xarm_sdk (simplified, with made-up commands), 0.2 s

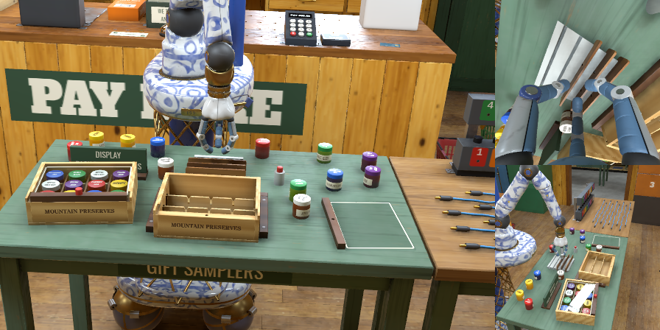R 379 125 78, -1 0 -100, 100 -1 -1, 28, tips 0 -22 146, 19 11 147, -19 11 146. Base. Camera 1915 210 760, -90 0 -43, -2 100 4
arm.set_servo_cartesian([379.4, 125.0, 77.5, -179.6, -0.1, 89.7])
arm.set_gripper_position(165)
arm.move_thumb(0.0, -22.2, 146.4)
arm.move_index(18.6, 10.8, 146.7)
arm.move_middle(-18.9, 10.8, 146.4)
base.move(0.0, 0.0, 0.0)

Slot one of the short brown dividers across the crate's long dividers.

arm.set_servo_cartesian([379.6, 125.7, 61.7, -179.7, -0.1, 89.7])
arm.set_gripper_position(159)
arm.move_thumb(0.0, -21.2, 146.3)
arm.move_index(17.2, 9.8, 146.7)
arm.move_middle(-18.0, 10.3, 146.4)
base.move(0.0, 0.1, 0.0)
